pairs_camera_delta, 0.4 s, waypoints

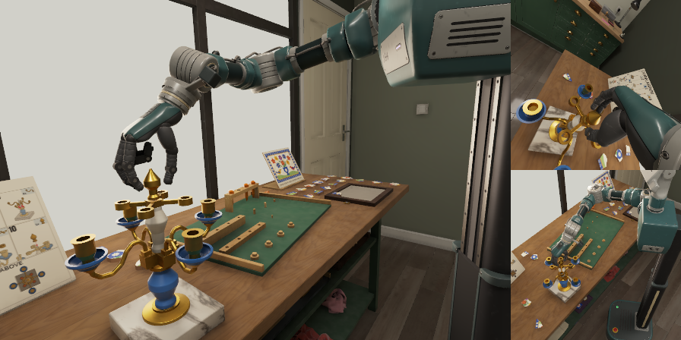R -184 18 502, 4 98 20, -82 15 -56, 37, tips 15 21 124, 24 72 125, 6 73 125, -10 40 66, -21 40 59. Base. Camera 399, -4 -98 -19

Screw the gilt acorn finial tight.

position x=+0 y=-1 z=-1 rotation rx=-1.8 ry=-35.6 rz=-6.9 grip=+1 thumb thumb_x=+0 thumb_y=+0 thumb_z=+0 index index_x=+0 index_y=+0 index_z=+0 middle middle_x=+0 middle_y=+0 middle_z=+0 little little_x=+0 little_y=-1 little_z=+1 | base forward=+0 left=+0 turn_left=+0.0
